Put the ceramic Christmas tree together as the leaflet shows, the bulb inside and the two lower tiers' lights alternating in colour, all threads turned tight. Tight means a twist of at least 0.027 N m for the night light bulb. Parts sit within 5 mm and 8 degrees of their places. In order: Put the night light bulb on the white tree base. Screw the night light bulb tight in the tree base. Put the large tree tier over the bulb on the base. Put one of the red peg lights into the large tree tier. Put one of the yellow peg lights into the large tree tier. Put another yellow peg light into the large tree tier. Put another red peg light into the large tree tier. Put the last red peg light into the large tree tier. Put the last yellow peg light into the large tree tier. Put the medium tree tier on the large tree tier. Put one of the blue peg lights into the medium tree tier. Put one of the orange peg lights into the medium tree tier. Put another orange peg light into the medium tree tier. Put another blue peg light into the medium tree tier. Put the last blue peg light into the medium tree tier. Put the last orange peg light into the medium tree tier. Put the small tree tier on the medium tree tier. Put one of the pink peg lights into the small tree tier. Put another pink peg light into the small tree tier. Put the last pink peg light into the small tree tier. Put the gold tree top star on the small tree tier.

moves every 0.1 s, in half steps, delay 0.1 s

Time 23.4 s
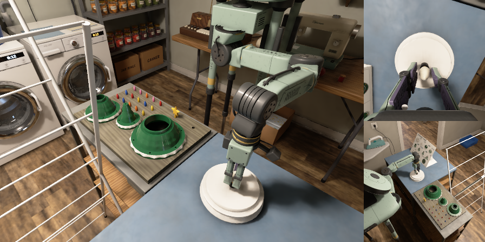C539 R541626345500600500541500591033e601579411

R500500500500386500500e500486502
R500500500500386500500
R500498500500386500500e501486504
R500500500500384500500
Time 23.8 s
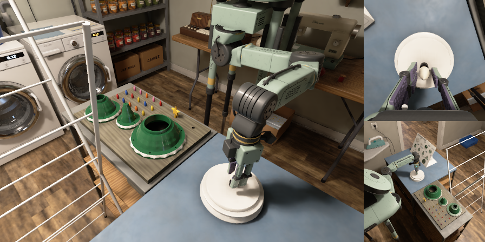C539 R541626345500600500464500593033e601576412

R500500500500386500500e499484504
R500500500500386500500
R500498500500386500500e497482503
R500500500500388500500
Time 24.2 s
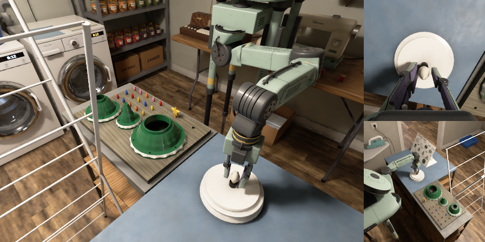C539 R541626345500600500407500536033e601574412

R500500500500386500500e497480503
R500500500500388500500
R500500500500388500500e497480505
R500500500500386500500
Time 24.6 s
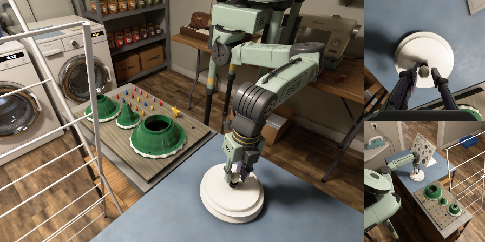C539 R541626345500600500409500459033e600570413

R500500500500386500500e497480505
R500500500500386500500
R500500500500388500500e495476505
R500500500500396500500
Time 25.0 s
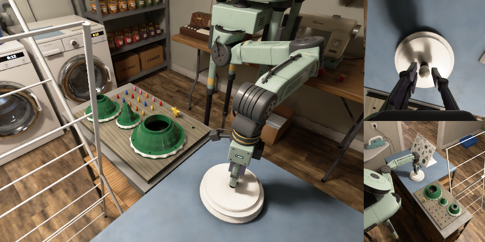C539 R541626345500600500468500405033e599566414

R500498500500432500500
hold
hold
R500500500500500500486
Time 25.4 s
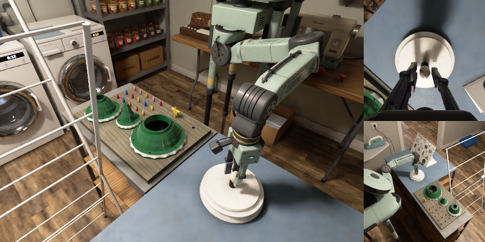C539 R541626345500600501517501402033e599564414

hold
hold
hold
hold
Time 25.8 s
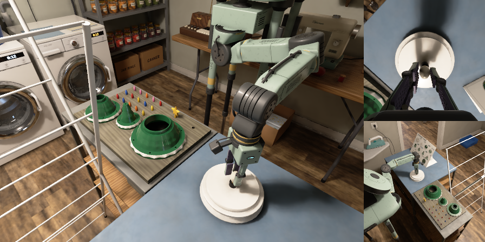C539 R541626345500600500517500402024e599564414

hold
hold
R500502502
R500504502
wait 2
R500504502500546500500e502508498
R500504502500590500500
R500504500500612500500e507520497
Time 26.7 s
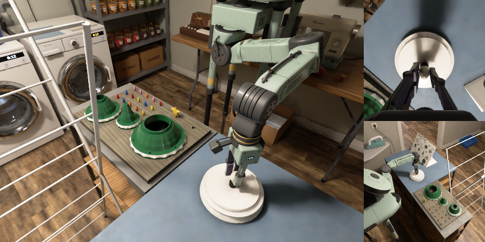C539 R541626345500600500507500400023e599564414

R500504500500616500500
R500504500500616500500e505520495
R500504500502614500500
R500504500502614500500e503518497
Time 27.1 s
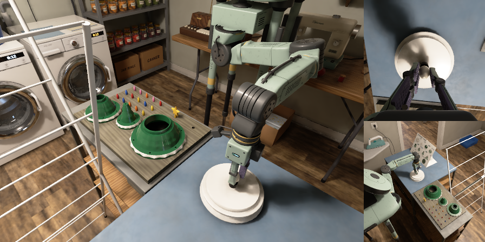C539 R541626345500600500434500425023e600568413

R500504500502616500500
R500504500500614502500e505520497
R498504500500616502500
R498502500500616500500e501514496
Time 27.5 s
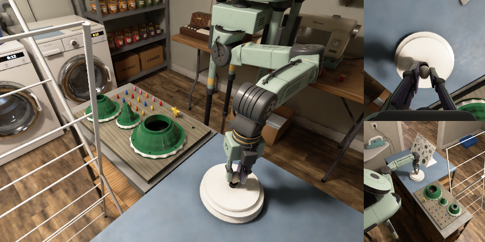C539 R541626345500600500400500496023e601572413

R498502500500614500500
R498502500500616500500e502514498
R498502500500614502500
R498502500500616500500e500512498
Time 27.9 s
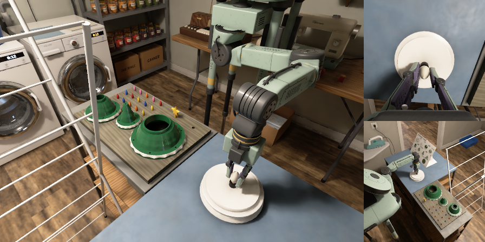C539 R541626345500600500428500569023e601575412

R498502500500614500500
R498502500500616500500e500510498
R498502500502616502500
R498502500502616502500e500510498
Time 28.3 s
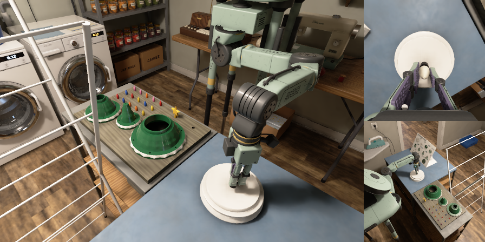C539 R541626345500600500500500600023e601578411

R496502501500614500500
R496502501500616500500e498508498
R498502502500616500500
R498500502502614500500e498508498
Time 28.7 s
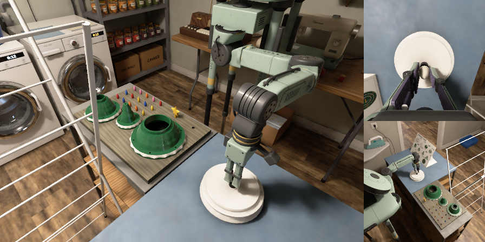C539 R541626345500600500573500568023e601580411

R498500502502616500500
R498500502502614500500e500506500
R498500502500606500500
R498500502500572500500
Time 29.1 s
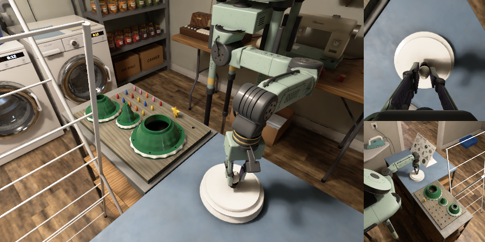C539 R541627345500600500600500495023e601582410

hold
hold
hold
R498500502502502500510
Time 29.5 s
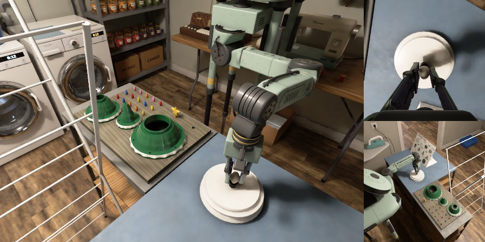C539 R541627345500600500594500465023e601583410

hold
hold
hold
R502500500500476500500
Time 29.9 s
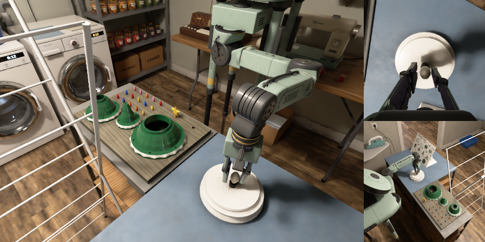C539 R541627345500600501593500464033e601583410

R500500500500432500500e502492502
R500500500500400500500
R500500500498388500500e502488502
R500500500500386500500
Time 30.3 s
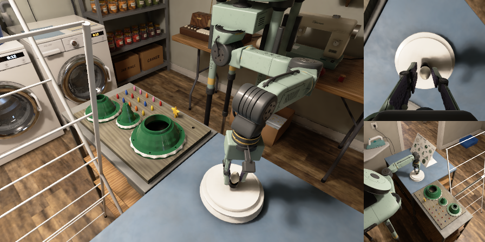C539 R541627345500600500600500503033e601582410

R500500500500388500500e500486502
R500500500500386500500
R502500500500384500500
R500500500500386500500e500488502
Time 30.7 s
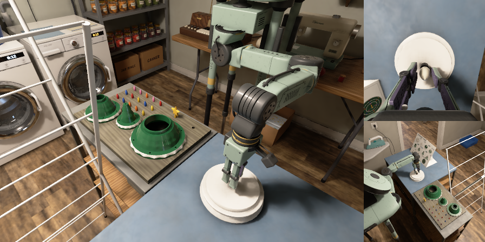C539 R541627345500600500567500575033e601580411

R500500498500388500500
R500498500500388500500
R500500500500386500500e500490502
R500500500500384500500
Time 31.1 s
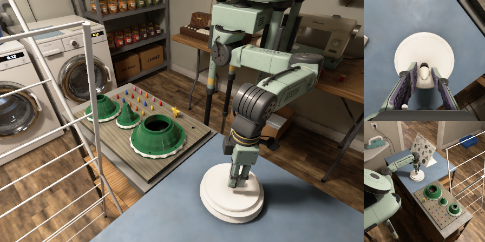C539 R541627345500600500493500600033e601578411

R500500500500388500500e498484502
R500500500500388500500
R500500500500388500500e499484504
R500500500500386500500
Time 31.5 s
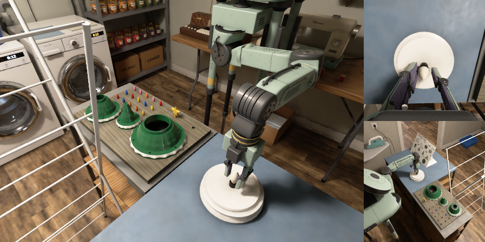C539 R541627345500600500423500563033e601575412

R502500500500386500500e499482504
R500500500500388500500
R500498500500386500500e497480503
R500500500500386500500
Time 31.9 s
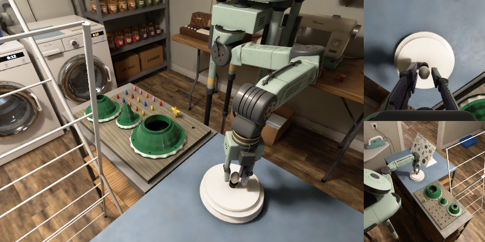C539 R541627345500600500401500488033e601572412

R500500500500388500500e497480505
R500500500500388500500
R500500500500388500500e497480505
R500500500500386500500
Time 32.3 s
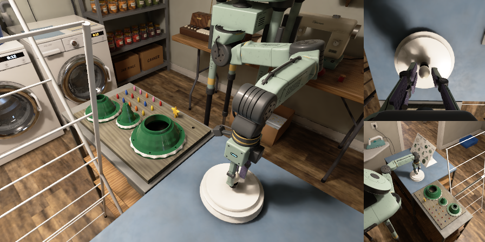C539 R541627345500600500440500420033e600568413

R500500500500386500500e495476505
R500500500500410500500
R500498500500456500500
hold
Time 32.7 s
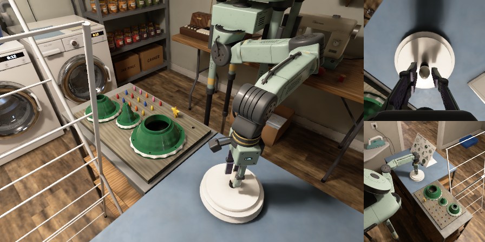C539 R541627345500600500511500401033e599564414

R500500500
R500500500500500500487
hold
hold
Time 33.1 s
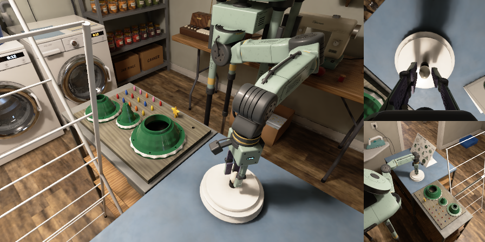C539 R541627345500600501517501401032e599564414

hold
hold
hold
R500502502500500500496
R500504502
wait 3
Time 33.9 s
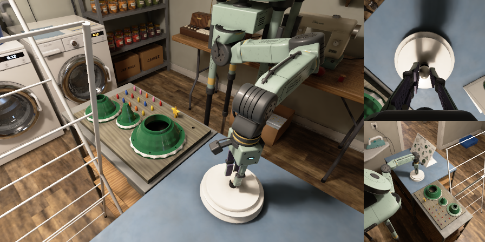C539 R541627345500600500517500401023e599564414

hold
R500504500500544500500
R500504500500590500500e505518497
R500504500500614500500
R500504500500614500500e507520497
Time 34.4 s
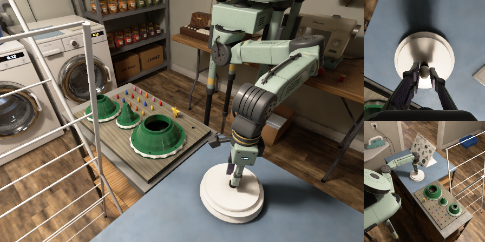C539 R541627345500600500477500403023e599566414

R500504500500612500500
R500504500500614502500e505516497
R500504500502616500500
R500504500500616500500
